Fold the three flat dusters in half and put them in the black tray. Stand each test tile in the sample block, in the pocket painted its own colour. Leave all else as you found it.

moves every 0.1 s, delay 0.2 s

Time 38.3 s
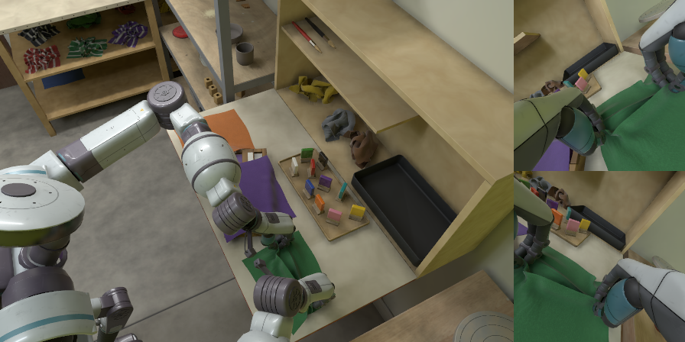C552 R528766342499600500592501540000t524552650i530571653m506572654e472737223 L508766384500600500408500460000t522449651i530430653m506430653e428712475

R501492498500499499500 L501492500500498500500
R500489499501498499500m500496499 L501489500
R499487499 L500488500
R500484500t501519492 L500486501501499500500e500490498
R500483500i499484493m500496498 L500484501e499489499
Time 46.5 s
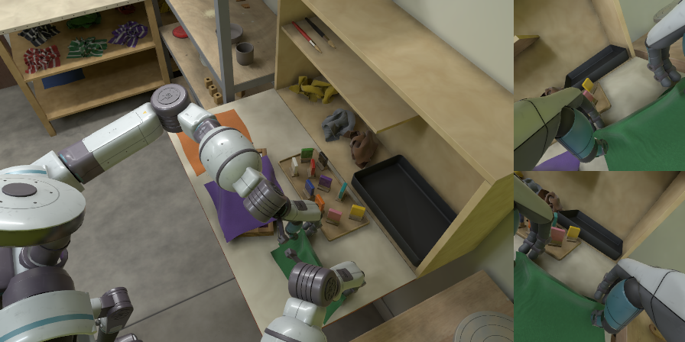C552 R548761348500600500591500542024t521536653i530580654m506581655e480739234 L527762391499600500410499457025t521465653i530419654m506419655e431711471

R499487500t500498500i500502500m500502500 L499487499t500501500i500499500m500499500
R496491498t500496500i500504500m500504500 L497490498t500505500i500496500m500496500
R492493495t500498500i500501500m500501500 L492493495t500501500i500499500m500499500
R485495491t500496500i500503500m500503500 L485495491t500504500i500496500m500496500
R480495488t500498500m500501500 L480495487t500501500i500499500m500499500
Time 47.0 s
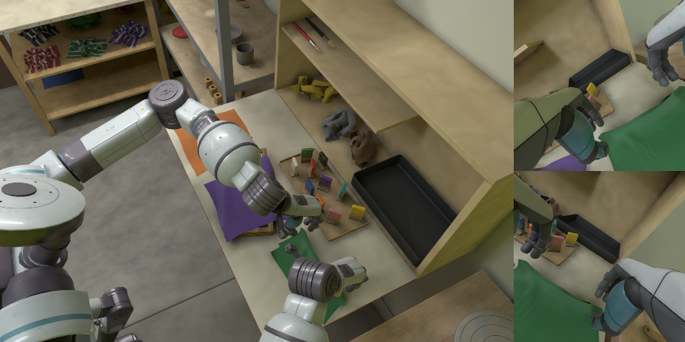C552 R547755347500600500591500543034t521531653i530585654m506586655e481737235 L527755391499600500410499457033t521469653i530415654m506415655e431707471

R476496485t500497500i500503500m500503500 L476496485t500504500i500496500m500496500e498494501
R476496485 L476497485t500501500i500499500m500499500e499492499
R478497486t500497500i500503500m500503500 L478497487t500504500i500497500m500496500
R482498489 L482498489m500498500
R490499494 L490499494
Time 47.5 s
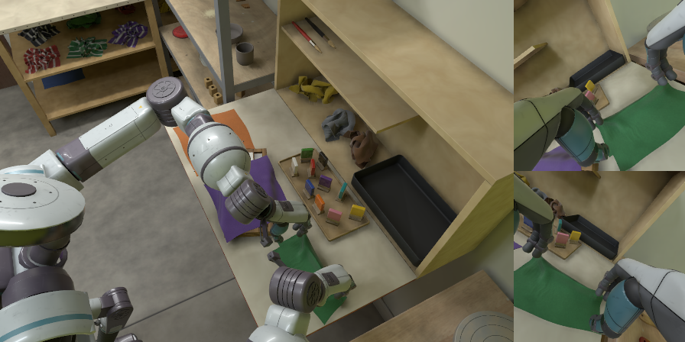C552 R536753341501600500591499542041t521528653i530589654m506589655e475735227 L516753384500600500410500457040t521472653i530412654m506412655e430705471

hold
L500500500
hold
R500500500
R501501500500499500500i500499500 L500501499t501500500
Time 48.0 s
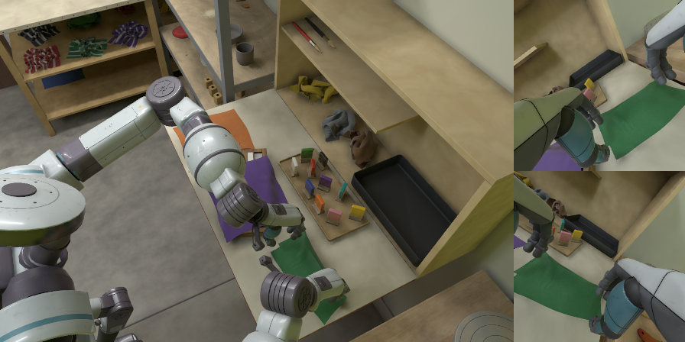C552 R533752339500600500591500542044t521526653i530591654m506590655e473734224 L512753382499600500410499457044t521474653i530410655m506410655e430704471

R506503501499496501500 L501504498
R511505501499494502500t501501500m500499500 L503508496500500501500t501499500m500501500
R514507502499494502500 L504511494t500499500
R515508502499494502500 L503512493499500501500t500498500i499501500
R514509502499494502500t500504500i500497500m500498500 L502513493499500501500t500495499i499503499m500502499
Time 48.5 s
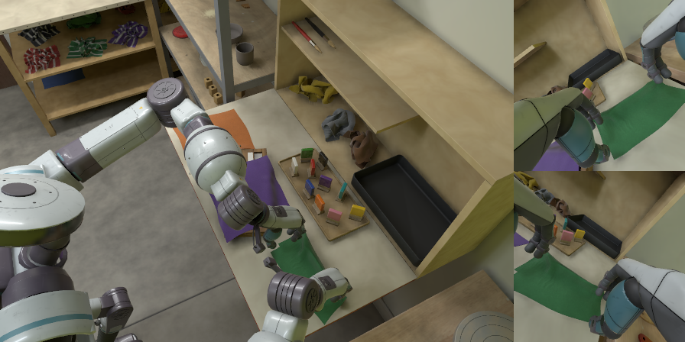C552 R535754339498600499588502547043t521526653i530590654m506590655e473735225 L513755381499600500410499457043t521474653i530410655m506410655e431705470

R512509502499494502500t500499500i499500500m500499500 L502513495t499500500i499500500m500501500
R509510501499494501500t500504500i500497500m500498500 L502513497500500501500t500497500i500502500m500502500
R506510500499495501500t500499500i500501500m500500499 L501511498500500501500t500495500i500503500m500502500e502503498
R502511500m500501500 L500511499t500501500i501500500m500499500e501502499
R500513500i500501500m500501500 L500510499m500499500
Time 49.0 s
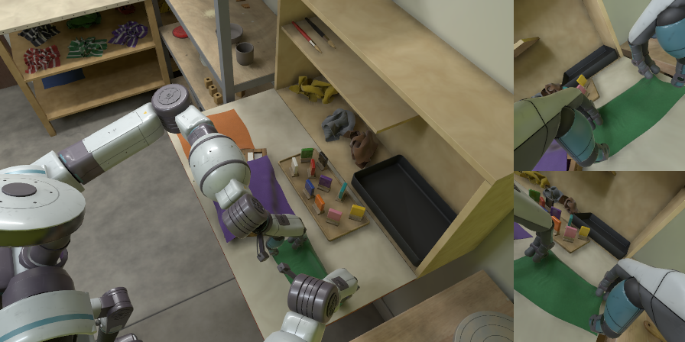C552 R541758340495600497582506556039t522529653i530588654m506588655e475736227 L514761379497600499410497457038t521471653i529412654m506412655e433709468

R500515500 L500510500
R500515500 L500509500
R500513500 L500509500
R500509500 L500507500
hold
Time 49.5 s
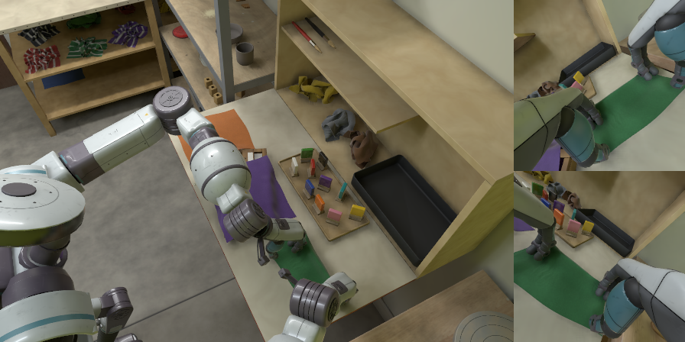C552 R541765340495600497582506557041t521528653i530589654m506589654e475738227 L514766378497600499410497457040t521472653i530411654m506412654e434711468

Li499500501
hold
Lt501498500
L500505501499500502500t501494499i500503499m500502500
R501503500497500504500 L501504501498500504500
R501501501496500506500i500499500 L501504502498500505500t500497500i500502499
R501502501496500505500 L501503501498500505500t500501500m500501500
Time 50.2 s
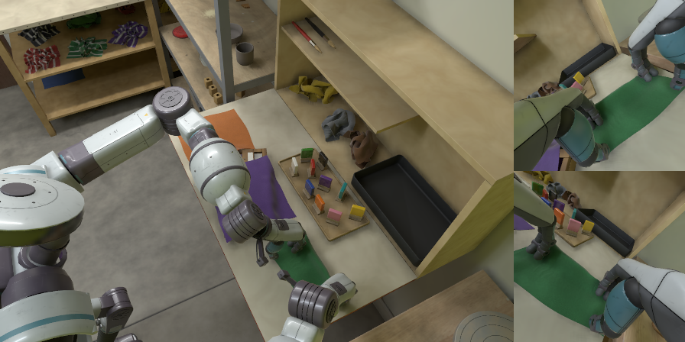C552 R541766340496600497582505557041t521527653i530589654m506589654e474739226 L514766378498600499410497457038t522471653i530412655m505412654e434711468

R501502501t500501500m500499500 Lt499503501i500500501m500500501
R501502501498500502500t500500501i500500501m500500501 L500504501t500501501i500499501m500499501
R502503501t500506500i500497500m500498500e504498505 L501504501t500495500i500502500m500501501
R503503502499500502500t500501500i500499500m500499500e504497505 L503505502499500502500t500499500i500501500
R503503502499500503500t500503500i500496500m500496500 L503504502t500497500i500504500m500504500
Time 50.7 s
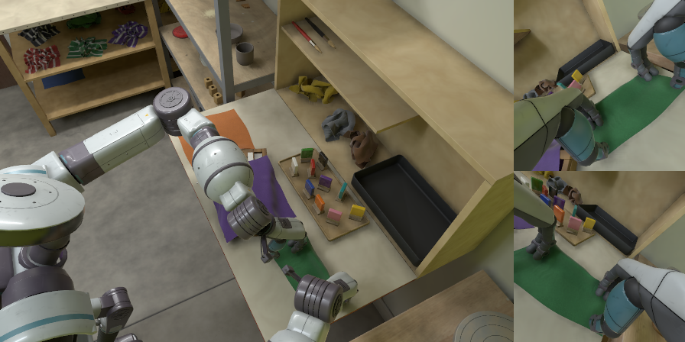C552 R542765340491599493581511557040t521528653i530589654m506588654e477739230 L514766378493600497410493458036t522470653i530414654m506413654e434712468

R503503502498500503500t500504500i500496500m500495500 L503504502499500502500m500504501
R503503502498500503500t500504500i500496500 L503504502499500502500t500497501i500503501m500503501
R503504503498500502500t500504500i500495500m500495500 L503505502499500503500t500497500i500503500m500504500
R503504503498500503500t500504500i500496500m500495500 L503505502t500496500i500504500m500504500
R503504502497500503500i500496500m500495500 L503505502499499503500t499495500m500504501
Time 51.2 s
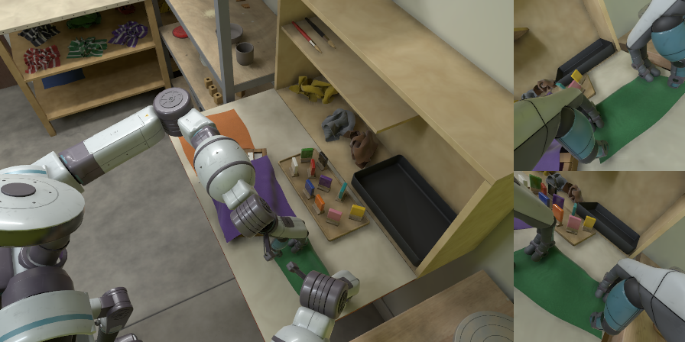C552 R543765341488599492581515557029t522533653i530583654m506582654e479738232 L516766379492600496410491458026t522466653i530419654m506418654e434712468

R503504502497500504500t500504500i500496500m500495500 L503505502499499503500i500503501m500503501
R503504502t500504500m500496500 L503506502499500504500t500496500i500503501m500504501
R503504502498500503500t500504500i500497500m500495500 L503506502499500504500t500497499i499500500m500500501
R503505502t499504500i500497501m500496500 L503507502498500504500t501488496i500505498m500503499e501501499
R503505502t499504500m500495500 L503507502498500504500t500498500i500502500m500501500
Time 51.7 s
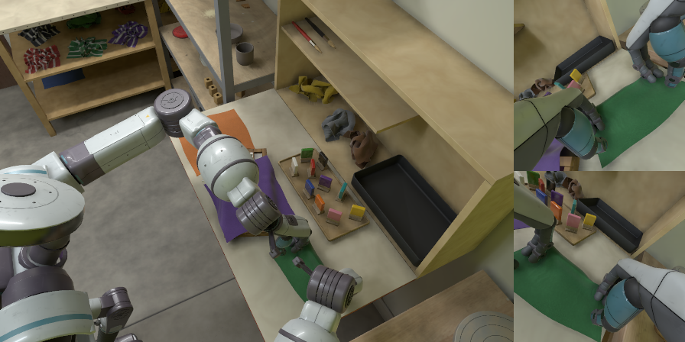C552 R544765342483598489580520556017t522539653i529576654m506575654e481738236 L517766380488599495410487458014t521460653i530426654m506424654e434713467

R503505502t500504500i500497501m500495500 L503506502t500499501i500501501m500503501
R503505502t500505500i501496500m500496500 L502506501t499502502i500500502
Rt500505500i501496500m500495500 Lt500498501i500501502m500502502
Rt500505500i500497500m500495500 Lt500496500i500501501m500503501
Rt500505500i500498501m500496500 Lt500495500i500503501m500503501
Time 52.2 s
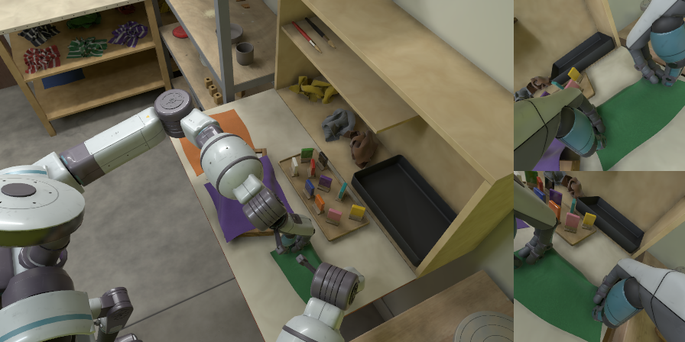C552 R546766343482598488580521556004t521545653i529569654m506568654e483739238 L519766381485599493411483458004t521455653i530432653m506430653e435713467

Rt500505500i500498501m500496501 Lt500495500i500504501m500504501
Rt500505500i500497501 Lt500495500m500504501
Rt500507500i500495500m500498500 Lt500494499i500504499m500505500
Rt501509497i500495498m500498498 Lm500501500
Rt502520493i499489496m500494497 Lt501486495i499510496m500503498
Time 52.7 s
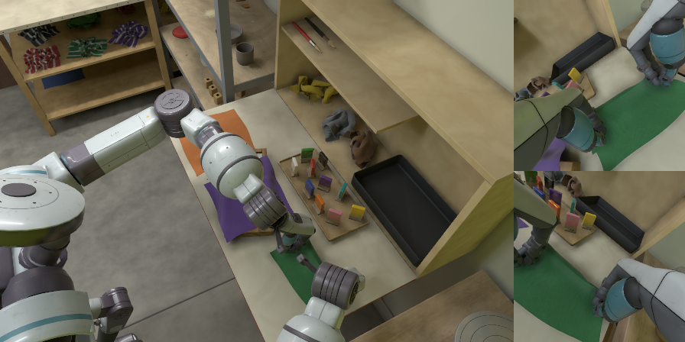C552 R546766343482598488580521556000t521549654i530564655m506561655e483739238 L519766381485599493411483458000t521451654i530436655m506435655e435713467

Rt503530487i499482492m501491495 L499507499t503476490i499517493m500505496
Rt504532486i499480491m501490495 Lt504470487i499521491m500508495
Rt504531487
Lm501506497
hold
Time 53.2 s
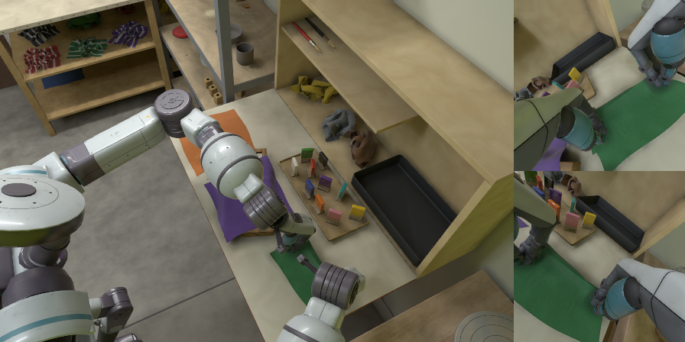C552 R546766343482598488580522556000t521553653i532562655m506559654e483739238 L519766381485599492411483458000t520447653i530437655m506439653e434713467

hold
hold
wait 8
R499502499502500497500 L498505501502500498500
R498502498504501493500 L497504500503500495500
R496501498506501491500 L496504500504500493500
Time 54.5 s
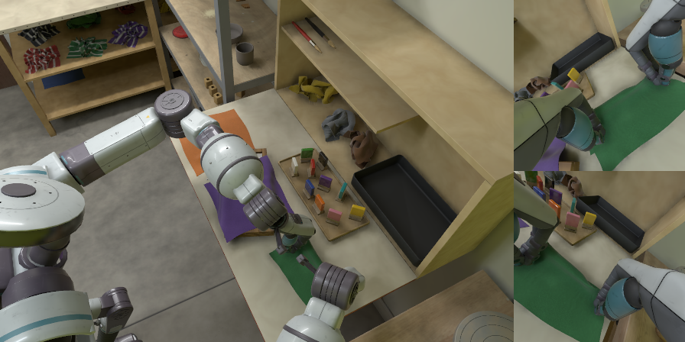C552 R546766343482598488580522556000t518552654i526563654m506559654e483739238 L519766380485599492411483458000t519448653i527437655m506439653e435713467

R495501497506501491500 L496503500504500494500
R494501497504502494500 L496503500503500496500i502521491
R494501497502502497500 L495503500502500498500
R492501497501502499500 L493503500
R489501496501502499500 L492503498501500500500
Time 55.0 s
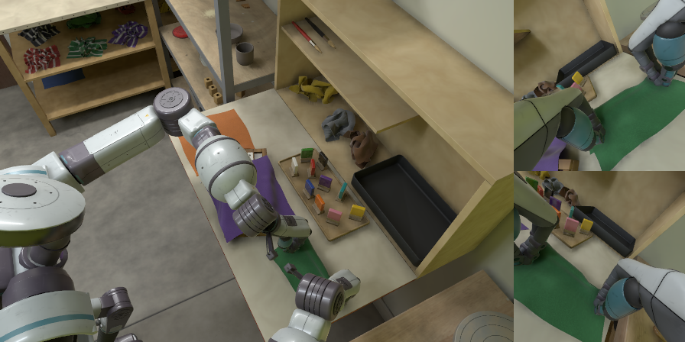C552 R544766342494600496583507556000t518552653i526564655m506559654e477739230 L518766380495600497410494458000t519448653i527436655m506439653e434712468

R486501495501503499500 L490503497501500500500
R484501495501503500500 L488503497
R483502494500503500500 L486503498500500500500e497497503
R483502494500502500500 L486503498500500500500
R482502494500502499500 L486504498
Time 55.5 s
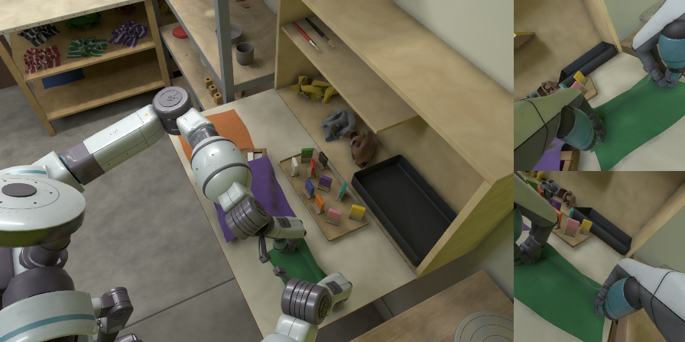C552 R538766340496600498585504552000t518552653i526564655m506559654e473738225 L514766380497600499410496457000t520447653i530437655m506439653e433712469

R482502493501502499500 L486504497501500500500
R482502494501503500500 L486504497
R482502494500503500500 L486504497
R483502495500502500500 L487504498500500500500
R485502495500502500500 L488504498
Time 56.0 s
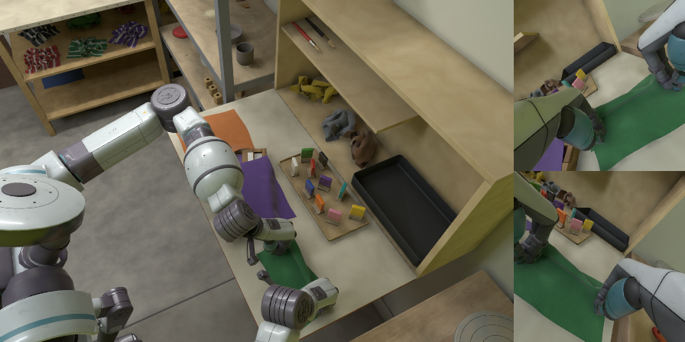C552 R530766337498600499588502548000t518552653i526564655m506559654e468737219 L508766379498600499410498457000t520447653i530437655m506439653e431711471

R487502495500503500500 L489504499
R489502496500503499500 L491504499501500501500
R493502497 L493504499501500500500
R495502499500502500500t506528489i503481492m501493496 L495503499
R498498499 L497500500e499494500
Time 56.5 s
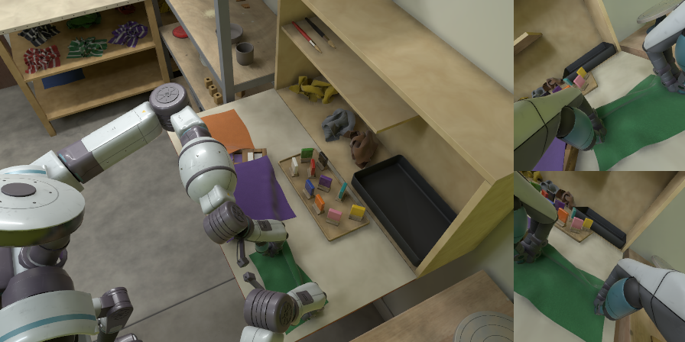C552 R522766335500600500590500544000t518552653i526564655m506559654e465735216 L503766378499600499410499457000t520447653i530437655m506439653e430711472

R499494500500501500500t506528488 L498496500e499493500
R500490500t505521492i503485494m501496497 L499492500t504481492i499513495m500503498
R500489500t504510497i503492497m501500499 L500489500t503492497i500504498m500499500
R500492500t503497500i503502500m500507501 L500491500t502504500i500496499m500493501
Rt502498500i501501500m499504501 Lt502502500i500499499m500497501
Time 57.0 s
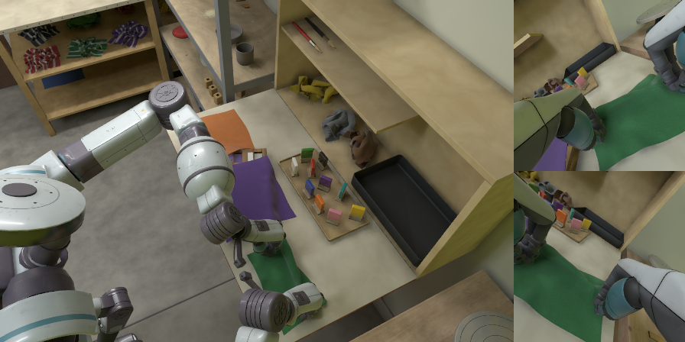C552 R521764334500600500591500542000t519553653i527564655m506560654e464735215 L501765378500600500410500457000t520447653i530437655m506439653e430709472

R500499500t501495499i501505500m499506501 Lt501505500i500495500m500495501
R500499500t501498499i501502500m500502500 L500499500t501503501i500498500
Rt501496500i501504500m500505500 L499499500t501506500i500495500m500494500
R499499499t500498500i500502500m500502500 L498498499t500502500i500499500m500497500
R499499499t500495500i500505500m500505500 Lt500505500i500495500m500495500
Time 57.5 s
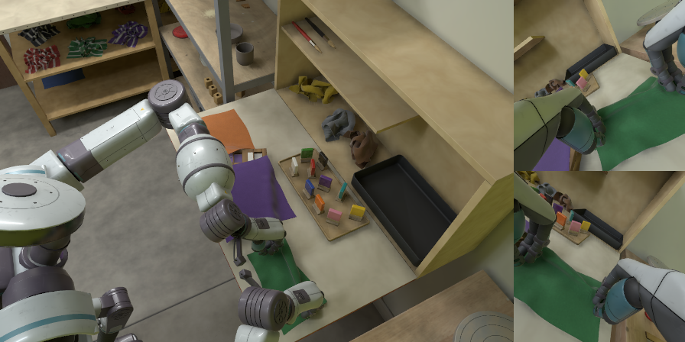C552 R521762334500600500591500542000t521549653i530568655m505567655e465735216 L501763378499600500410499457000t521451653i530432655m506433654e430708472

R498499499t500498500i500502500m500502500 L499499499t500502500i500498500m500498500
Rt501495500i500504500m500505500 L499500499t500505500i500495500m500495500
R499499499t501498501i500501500m500502500 L498500499t500502500i500498500m500499500
R499499499t501495501i499504500m501505500 Lt500505500i500496500m500496500
R498499499t500499500i500501500m501501500 L498500500t500502500i500498500m500498500
